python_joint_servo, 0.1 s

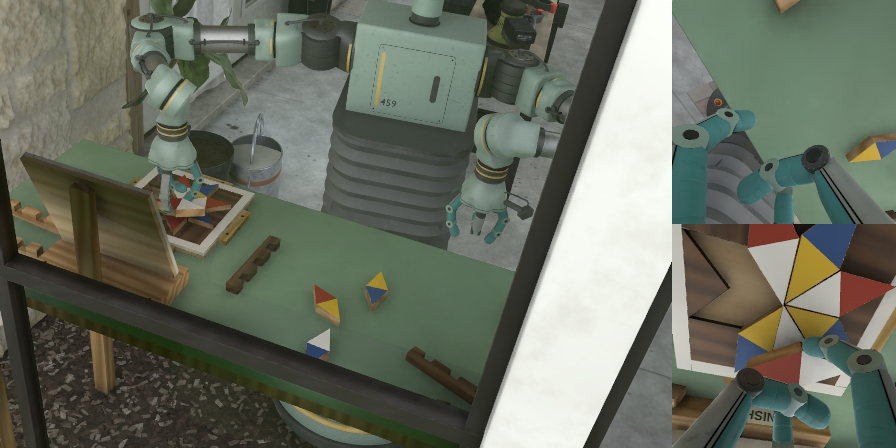R joints 71 79 -71 114 -129 111 115, 375 -436 65, 2 1 -100, 44 90 2, 42, tips 0 28 102, 26 14 147, -27 13 147. L joints 91 45 -86 128 -123 114 45, 369 178 109, 0 0 -100, 100 -2 0, 54, tips 0 -29 103, 33 -19 146, -33 -19 146. Torso joints 308. Base. Camera 1629 25 989, -81 -8 -58, -18 98 12
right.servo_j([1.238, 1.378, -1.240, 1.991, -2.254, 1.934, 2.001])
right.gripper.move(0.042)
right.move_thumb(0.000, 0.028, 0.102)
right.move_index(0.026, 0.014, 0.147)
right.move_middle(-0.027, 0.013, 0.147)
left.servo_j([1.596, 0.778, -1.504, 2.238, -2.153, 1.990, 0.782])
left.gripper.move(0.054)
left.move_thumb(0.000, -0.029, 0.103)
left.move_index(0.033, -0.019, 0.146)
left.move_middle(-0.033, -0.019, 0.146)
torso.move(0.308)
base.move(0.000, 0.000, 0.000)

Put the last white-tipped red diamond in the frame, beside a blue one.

right.servo_j([1.189, 1.533, -1.249, 1.928, -2.171, 1.821, 1.700])
right.gripper.move(0.027)
right.move_index(0.011, 0.012, 0.143)
right.move_middle(-0.012, 0.012, 0.142)
left.servo_j([1.596, 0.777, -1.505, 2.236, -2.154, 1.991, 0.780])
left.move_thumb(0.000, -0.028, 0.102)
